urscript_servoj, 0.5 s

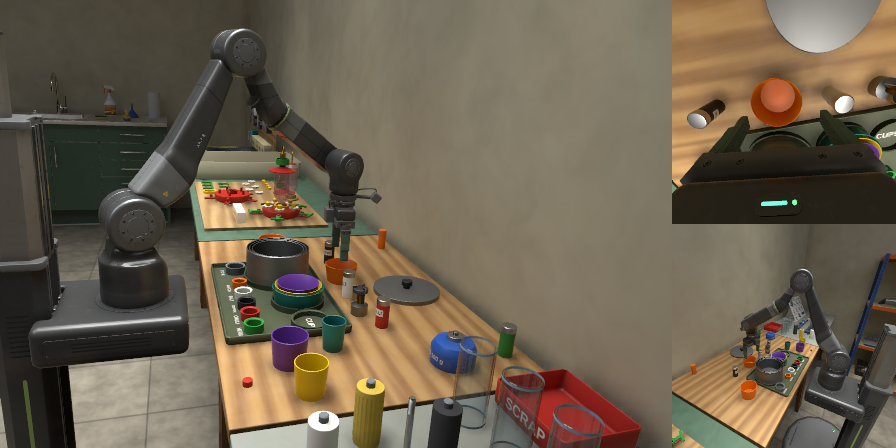R joints -15 41 85 0 54 22, 565 69 94, 0 -1 -100, -12 -99 1, 102. Torso joints 480. Base. Camera 142 -1135 533, 31 91 -28, 95 -30 6
servoj([-0.2652, 0.7086, 1.4878, -0.0050, 0.9488, 0.3874])
rq_move(18)
set_torso([0.480])
set_base([0.000, 0.000, 0.0000])

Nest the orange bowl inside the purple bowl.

servoj([-0.2778, 0.7577, 1.4551, -0.0043, 0.9299, 0.3743])
set_base([0.000, 0.000, 0.0001])
